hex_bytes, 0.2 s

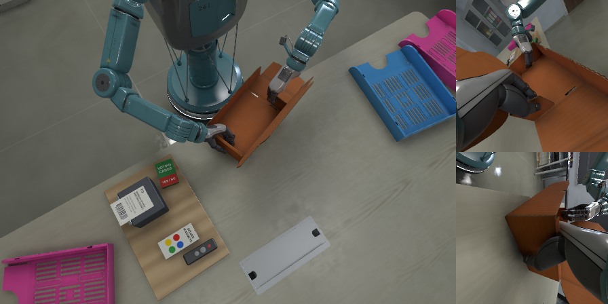R -7 974 358, 41 80 -45, 65 9 75, 5, tips 15 38 123, 21 58 124, 4 57 123. L 166 928 541, -4 100 -6, 62 8 78, 0, tips 15 -39 124, 21 -52 125, 4 -53 125. Base. Camera 1744, 0 94 33, 100 0 0

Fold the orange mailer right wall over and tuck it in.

800800800800800800FFF80080080080180E80580080080081E80281C7FF7B7806FF98207577A37F78787BC8008437E2800800800
